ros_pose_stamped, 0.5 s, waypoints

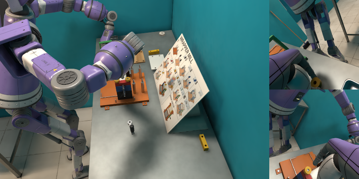R 365 -262 233, 0 0 -100, -27 96 0, 26, tips 15 19 124, 15 75 125, 7 43 74, -10 40 66. L 456 252 16, 0 0 -100, 76 65 0, 10, tips 15 -28 124, 15 -62 125, 6 -44 71, -10 -40 63. Base. Camera 159 -988 878, 25 66 -71, 90 -42 -7
right_pose: {position: {x: 0.3653, y: -0.2624, z: 0.2328}, orientation: {x: 0.135, y: -0.991, z: 0.000, w: 0.002}}
right_gripper: {position: 0.0256}
right_thumb: {thumb_x: 0.0148, thumb_y: 0.0186, thumb_z: 0.1241}
right_index: {index_x: 0.0152, index_y: 0.0750, index_z: 0.1252}
right_middle: {middle_x: 0.0066, middle_y: 0.0433, middle_z: 0.0737}
right_ring: {ring_x: -0.0098, ring_y: 0.0401, ring_z: 0.0659}
left_pose: {position: {x: 0.4560, y: 0.2523, z: 0.0159}, orientation: {x: -0.419, y: -0.908, z: 0.000, w: 0.001}}
left_gripper: {position: 0.0096}
left_thumb: {thumb_x: 0.0146, thumb_y: -0.0285, thumb_z: 0.1241}
left_index: {index_x: 0.0154, index_y: -0.0624, index_z: 0.1251}
left_middle: {middle_x: 0.0061, middle_y: -0.0437, middle_z: 0.0715}
left_ring: {ring_x: -0.0099, ring_y: -0.0404, ring_z: 0.0633}
base: {forward: 0.0000, left: 0.0000, turn_left: 0.000}

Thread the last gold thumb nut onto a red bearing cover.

right_gripper: {position: 0.0257}
right_thumb: {thumb_x: 0.0150, thumb_y: 0.0184, thumb_z: 0.1241}
right_index: {index_x: 0.0147, index_y: 0.0745, index_z: 0.1252}
right_middle: {middle_x: 0.0066, middle_y: 0.0433, middle_z: 0.0738}
right_ring: {ring_x: -0.0099, ring_y: 0.0409, ring_z: 0.0652}
left_pose: {position: {x: 0.4559, y: 0.2522, z: 0.0258}, orientation: {x: -0.419, y: -0.908, z: 0.000, w: 0.001}}
left_gripper: {position: 0.0000}
left_thumb: {thumb_x: 0.0167, thumb_y: -0.0455, thumb_z: 0.1191}
left_index: {index_x: 0.0181, index_y: -0.0462, index_z: 0.1199}
left_middle: {middle_x: 0.0062, middle_y: -0.0438, middle_z: 0.0666}
left_ring: {ring_x: -0.0099, ring_y: -0.0405, ring_z: 0.0584}
base: {forward: 0.0001, left: -0.0001, turn_left: 0.000}
